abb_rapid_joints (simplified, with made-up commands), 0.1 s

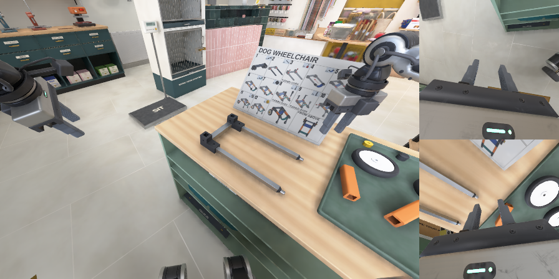R joints 102 75 -94 96 -86 98 23, 416 -422 131, -1 -1 -100, -3 -100 1, 38. L joints 114 69 -102 113 -94 80 -21, 467 310 173, 39 0 -92, -83 -42 -35, 44. Torso joints 280. Base. Head -7 43. Camera 122 -10 408, 72 -9 -69, -12 -99 0
T_ROB_R: MoveAbsJ [102.1,75.0,-94.2,96.0,-86.3,97.8,22.8], v10, fine, tool0;
T_ROB_R: g_MoveTo 38.3;
T_ROB_L: MoveAbsJ [113.7,69.1,-101.8,113.1,-94.2,79.6,-20.8], v10, fine, tool0;
T_ROB_L: g_MoveTo 44.5;
Set_torso [279.9];
Set_base [0.0,0.0,0.0];
Set_head [-6.9,43.4];

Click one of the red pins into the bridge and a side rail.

T_ROB_R: MoveAbsJ [102.1,75.1,-94.3,96.0,-86.3,97.7,22.8], v80, fine, tool0;
T_ROB_L: MoveAbsJ [113.7,69.0,-101.8,113.1,-94.2,79.6,-20.7], v80, fine, tool0;
Set_base [0.0,0.0,-1.9];
